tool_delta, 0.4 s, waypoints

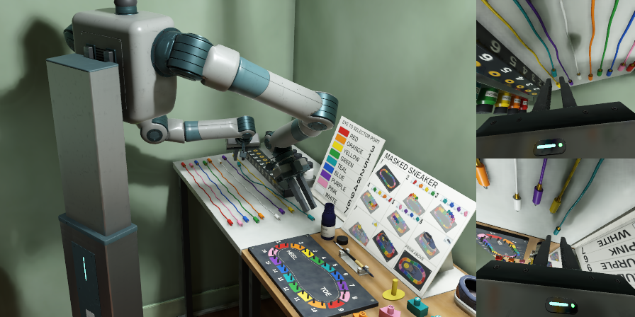R 239 947 1811, 42 74 -52, 78 0 63, 24. L -1 947 2259, -10 74 66, -99 0 -14, 21. Base. Camera 1813, 0 39 92, 100 1 0

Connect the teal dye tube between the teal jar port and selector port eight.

R503500504500500500500 L503500504500500500500 B500500500
